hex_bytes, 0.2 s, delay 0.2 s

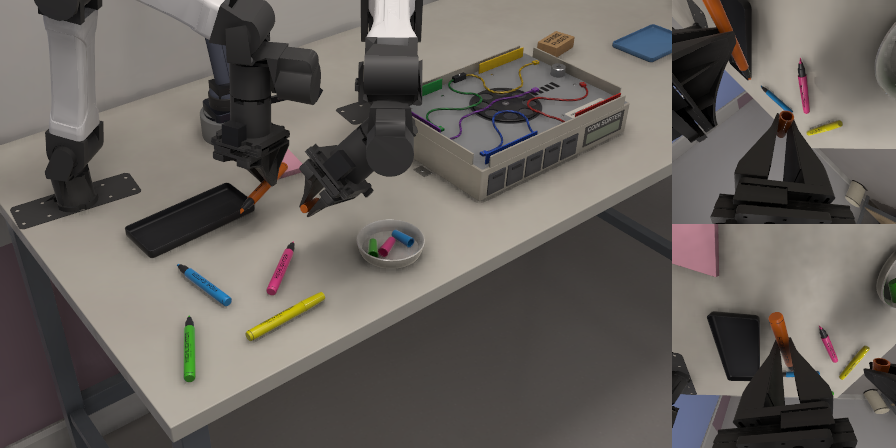R -114 741 1118, -5 99 -14, 85 -3 -52, 14. L -49 724 1015, -72 69 -8, 60 56 -57, 14. Camera 822, -1 60 80, 100 2 0

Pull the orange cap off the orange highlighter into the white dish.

7978108A88C57878B6F3E9A38BD74B7008F2885F33
